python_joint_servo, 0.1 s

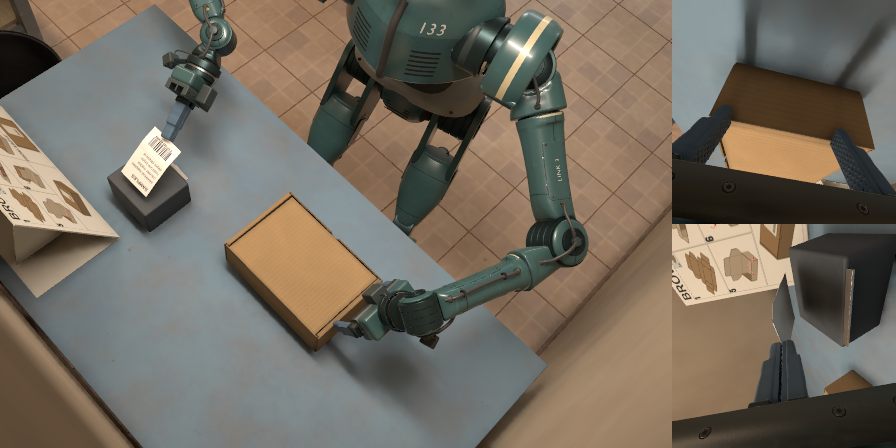R joints 55 86 -86 140 -8 -48 9, 436 -283 163, 91 11 -41, -42 8 -90, 0. L joints 53 44 -50 85 91 -89 -70, 490 199 92, -10 -49 -87, 98 -20 0, 100. Torso joints 373. Base. Camera 965 318 1359, -42 -18 -89, -55 83 9
right.servo_j([0.958, 1.501, -1.494, 2.450, -0.142, -0.846, 0.155])
right.gripper.move(0.000)
left.servo_j([0.924, 0.765, -0.879, 1.477, 1.592, -1.548, -1.225])
left.gripper.move(0.100)
torso.move(0.373)
base.move(0.000, 0.000, 0.000)

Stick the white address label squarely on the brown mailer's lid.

right.servo_j([1.009, 1.360, -1.501, 2.449, -0.075, -0.983, 0.097])
left.servo_j([0.905, 0.760, -0.898, 1.476, 1.559, -1.522, -1.228])
